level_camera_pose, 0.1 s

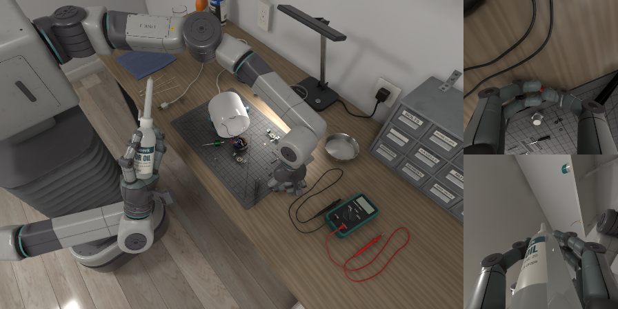R -186 426 342, 22 -82 53, 31 57 76, 26, tips 0 -19 145, 12 25 145, -12 23 147. L 143 801 413, 0 100 0, -99 0 -14, 0, tips 0 10 129, 12 -7 131, -12 -5 129. Camera 801, -3 82 57, 100 3 0
R453606335522418553531557576026t500500500i500500500m500500500 L536700353500600500401500486000t500500500i500500500m500500500

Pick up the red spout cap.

R454606335522418553531558576011t500515494i500496499m500484496 L536696353500600500401500486000t500498499i500502499
